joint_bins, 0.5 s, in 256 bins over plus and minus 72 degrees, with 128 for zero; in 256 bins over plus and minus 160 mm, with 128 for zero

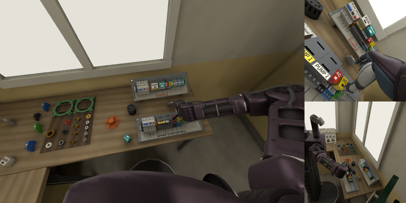R joints 83 41 -124 122 18 -65 87, 444 -115 108, 9 -19 -98, 94 34 2, 45, tips 12 0 104, 13 78 106, 5 37 61, -8 34 53, -18 33 48. Torso joints 717. Base. Camera 122 4 666, 56 5 -83, 8 -100 0

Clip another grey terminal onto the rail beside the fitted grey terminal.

135 131 124 113 134 171 93 140 128 128 128 128 128 128 128 128 129 128 128 129 128 128 129 128 128 128 128
